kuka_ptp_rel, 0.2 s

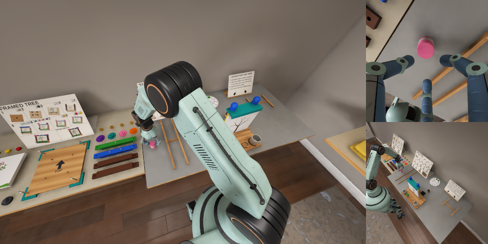R joints -29 45 96 -3 37 110, 454 259 872, -3 -1 -100, 19 -98 0, 48, tips 0 -32 146, 28 16 147, -28 16 147. Torso joints 318. Base. Head -17 53. Camera 40 188 1562, 58 -18 -79, -30 -96 0

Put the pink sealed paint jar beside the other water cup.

PTP_REL {A1 -0.95, A2 2.38, A3 -2.69, A4 -1.01, A5 -0.11, A6 -1.34}
